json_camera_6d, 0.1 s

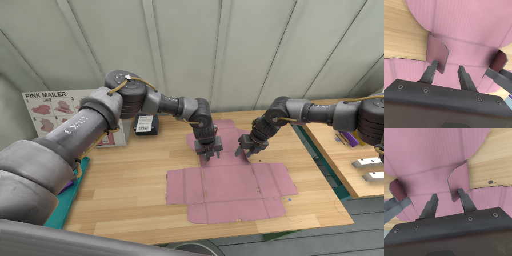R 238 123 748, -22 65 73, 97 9 21, 50. L 91 132 741, 23 62 75, 97 -20 -13, 50. Base. Head 8 49. Camera 715, 0 -65 -76
{"right": {"position": [0.238, 0.123, 0.748], "rotation": [-0.070, -0.758, 0.649, 0.972, 0.094, 0.215], "gripper": 0.050}, "left": {"position": [0.091, 0.132, 0.741], "rotation": [-0.071, -0.759, 0.647, 0.971, -0.202, -0.131], "gripper": 0.050}, "base": [0.000, 0.000, 0.000], "head": [0.138, 0.861]}

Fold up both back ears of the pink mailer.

{"right": {"position": [0.270, 0.120, 0.743], "rotation": [-0.070, -0.760, 0.647, 0.987, 0.042, 0.157], "gripper": 0.050}, "left": {"position": [0.060, 0.132, 0.734], "rotation": [-0.071, -0.757, 0.649, 0.987, -0.147, -0.064], "gripper": 0.050}, "base": [0.000, 0.000, 0.000], "head": [0.138, 0.862]}
